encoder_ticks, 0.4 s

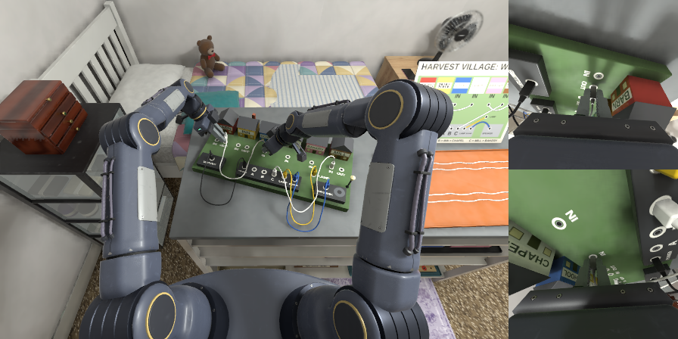R joints -8 52 0 87 4 20 -48, 599 -47 52, 35 39 -85, -74 67 0, 11. L joints 4 71 2 38 9 76 -103, 654 123 53, -6 -52 -85, 99 -13 1, 11. Torso joints 540. Base. Head 0 54. Camera 34 0 698, 59 0 -81, 0 -100 0
1962,2640,2048,3039,2098,2276,1504,11,2095,2858,2071,2477,2155,2910,878,11,540,0,0,2048,2048,2668

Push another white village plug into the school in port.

1957,2641,2043,3036,2097,2285,1509,0,2091,2857,2068,2480,2151,2908,883,0,539,0,0,2048,2049,2668
